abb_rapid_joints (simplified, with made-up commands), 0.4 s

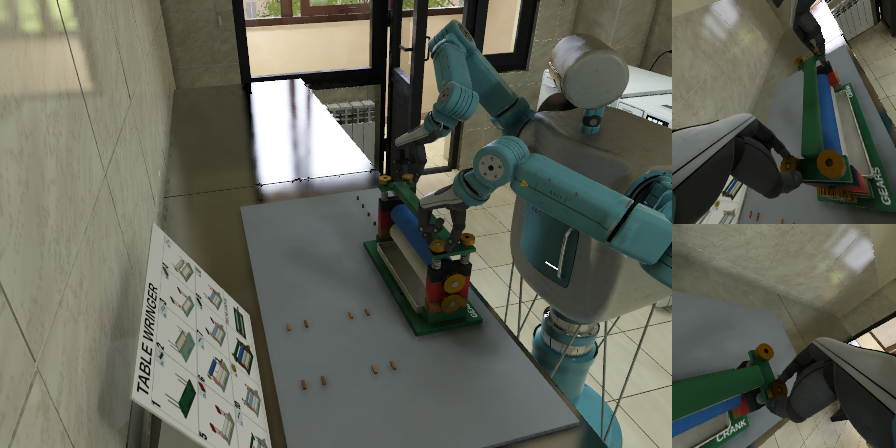R joints 152 22 -117 113 106 -96 131, 451 -152 212, 0 1 -100, 56 -83 -1, 12, tips 14 28 124, 16 65 125, 6 44 69. L joints 121 49 -88 102 107 -68 1, 511 147 212, -1 1 -100, -56 83 1, 11, tips 17 -28 124, 16 -65 125, 7 -43 68. Torso joints 239. Base. Camera 889 865 713, -21 -84 -50, -97 25 -2
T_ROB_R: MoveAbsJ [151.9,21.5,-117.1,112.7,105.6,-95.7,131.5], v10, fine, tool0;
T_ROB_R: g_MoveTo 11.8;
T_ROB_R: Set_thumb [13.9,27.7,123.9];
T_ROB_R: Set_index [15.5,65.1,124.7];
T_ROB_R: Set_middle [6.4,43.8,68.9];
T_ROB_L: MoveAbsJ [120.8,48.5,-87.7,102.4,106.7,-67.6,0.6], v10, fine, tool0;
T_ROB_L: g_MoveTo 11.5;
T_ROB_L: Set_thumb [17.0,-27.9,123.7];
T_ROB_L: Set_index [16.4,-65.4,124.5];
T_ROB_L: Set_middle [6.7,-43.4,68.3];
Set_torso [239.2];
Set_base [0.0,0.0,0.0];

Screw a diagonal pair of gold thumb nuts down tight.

T_ROB_R: MoveAbsJ [148.4,10.8,-123.6,93.1,125.4,-107.3,159.3], v200, fine, tool0;
T_ROB_R: g_MoveTo 0.4;
T_ROB_R: Set_thumb [17.2,40.8,120.5];
T_ROB_R: Set_index [17.5,51.7,121.4];
T_ROB_R: Set_middle [6.4,43.8,64.5];
T_ROB_L: MoveAbsJ [111.8,38.6,-78.5,80.2,125.6,-87.1,-51.2], v300, fine, tool0;
T_ROB_L: g_MoveTo 0.0;
T_ROB_L: Set_thumb [16.3,-44.0,119.0];
T_ROB_L: Set_index [17.7,-51.0,120.5];
T_ROB_L: Set_middle [6.7,-43.5,63.9];
